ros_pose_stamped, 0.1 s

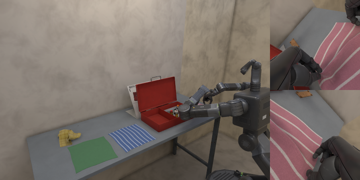R 485 -110 26, 0 0 -100, 97 25 0, 18, tips 15 23 124, 16 69 125, 6 44 74, -10 40 66, -21 39 60. L 468 89 60, 0 0 -100, -97 24 0, 0, tips 14 -41 125, 24 -50 126, 6 -51 125, -10 -43 56, -22 -42 51. Base. Camera -538 1387 782, 79 -50 -34, -54 -84 -1
right_pose: {position: {x: 0.4845, y: -0.1100, z: 0.0262}, orientation: {x: 0.611, y: 0.791, z: -0.001, w: 0.001}}
right_gripper: {position: 0.0181}
right_thumb: {thumb_x: 0.0152, thumb_y: 0.0230, thumb_z: 0.1241}
right_index: {index_x: 0.0155, index_y: 0.0685, index_z: 0.1250}
right_middle: {middle_x: 0.0060, middle_y: 0.0435, middle_z: 0.0737}
right_ring: {ring_x: -0.0097, ring_y: 0.0399, ring_z: 0.0657}
right_little: {little_x: -0.0211, little_y: 0.0389, little_z: 0.0595}
left_pose: {position: {x: 0.4683, y: 0.0891, z: 0.0604}, orientation: {x: -0.615, y: 0.789, z: 0.000, w: 0.001}}
left_gripper: {position: 0.0000}
left_thumb: {thumb_x: 0.0143, thumb_y: -0.0407, thumb_z: 0.1251}
left_index: {index_x: 0.0238, index_y: -0.0504, index_z: 0.1257}
left_middle: {middle_x: 0.0056, middle_y: -0.0507, middle_z: 0.1255}
left_ring: {ring_x: -0.0105, ring_y: -0.0427, ring_z: 0.0557}
left_little: {little_x: -0.0221, little_y: -0.0421, little_z: 0.0508}
base: {forward: 0.0000, left: 0.0000, turn_left: 0.000}

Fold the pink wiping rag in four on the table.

right_pose: {position: {x: 0.4848, y: -0.1108, z: 0.0191}, orientation: {x: 0.611, y: 0.791, z: -0.001, w: 0.001}}
right_gripper: {position: 0.0199}
right_thumb: {thumb_x: 0.0152, thumb_y: 0.0220, thumb_z: 0.1244}
right_index: {index_x: 0.0154, index_y: 0.0713, index_z: 0.1253}
right_middle: {middle_x: 0.0055, middle_y: 0.0436, middle_z: 0.0745}
right_ring: {ring_x: -0.0097, ring_y: 0.0402, ring_z: 0.0664}
right_little: {little_x: -0.0210, little_y: 0.0390, little_z: 0.0604}
left_thumb: {thumb_x: 0.0170, thumb_y: -0.0594, thumb_z: 0.1184}
left_index: {index_x: 0.0209, index_y: -0.0406, index_z: 0.1215}
left_middle: {middle_x: 0.0054, middle_y: -0.0425, middle_z: 0.1216}
left_ring: {ring_x: -0.0107, ring_y: -0.0426, ring_z: 0.0556}
left_little: {little_x: -0.0215, little_y: -0.0417, little_z: 0.0509}
